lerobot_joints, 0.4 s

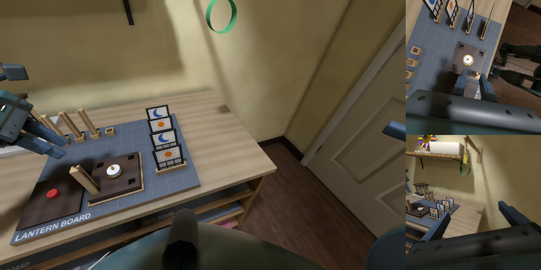R joints -25 35 83 144 -64 69 -35, 278 -347 346, 87 48 -7, 48 -82 33, 110. L joints 42 70 -15 122 -77 100 -24, 370 284 220, 14 -38 -91, -94 -35 0, 29. Torso joints 326. Base. Camera 111 -8 477, 72 -7 -69, -10 -100 0
{"right_j1.pos": -25.4, "right_j2.pos": 35.1, "right_j3.pos": 83.2, "right_j4.pos": 143.8, "right_j5.pos": -63.8, "right_j6.pos": 68.9, "right_j7.pos": -34.7, "right_grip.pos": 100, "left_j1.pos": 42.1, "left_j2.pos": 70.2, "left_j3.pos": -15.3, "left_j4.pos": 121.5, "left_j5.pos": -77.1, "left_j6.pos": 100.1, "left_j7.pos": -23.7, "left_grip.pos": 26, "t1.pos": 325.5, "forward.pos": 0.0, "left.pos": 0.0, "turn_left.pos": 0.0}

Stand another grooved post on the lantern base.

{"right_j1.pos": -25.4, "right_j2.pos": 35.1, "right_j3.pos": 83.2, "right_j4.pos": 143.8, "right_j5.pos": -63.9, "right_j6.pos": 68.9, "right_j7.pos": -34.7, "right_grip.pos": 100, "left_j1.pos": 47.5, "left_j2.pos": 69.2, "left_j3.pos": -20.7, "left_j4.pos": 114.3, "left_j5.pos": -85.5, "left_j6.pos": 98.6, "left_j7.pos": -12.9, "left_grip.pos": 26, "t1.pos": 325.3, "forward.pos": -0.3, "left.pos": 0.2, "turn_left.pos": 0.0}
